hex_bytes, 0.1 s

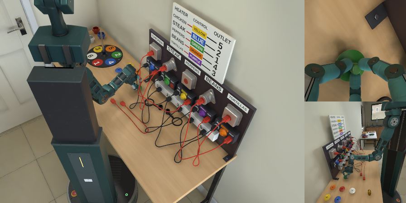R -91 1273 1333, 42 87 24, 82 -25 -52, 13, tips 0 -14 153, 13 7 153, -14 8 153. Base. Camera 1308, 1 73 68, 100 -1 0

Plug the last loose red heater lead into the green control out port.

8127F381C800800800FFF8007F380481881380C7E880C80D800800800
